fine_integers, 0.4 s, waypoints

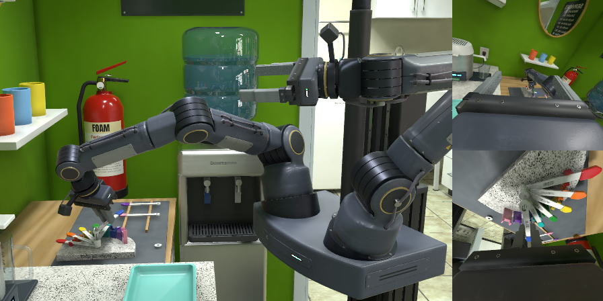R 531 -328 94, -44 -34 -83, 63 -78 -1, 11. L 356 161 500, 69 -72 -7, -67 -68 29, 110. Base. Camera 834 986 600, -44 -87 -24, -89 45 0
53101,-32797,9365,26820,9497,-8135,1074,35608,16057,49950,18281,-4750,15020,11000,0,0,0

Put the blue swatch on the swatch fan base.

53091,-32755,9113,26818,9470,-8149,0,35637,16050,49940,18276,-4760,15029,11000,36,-67,5
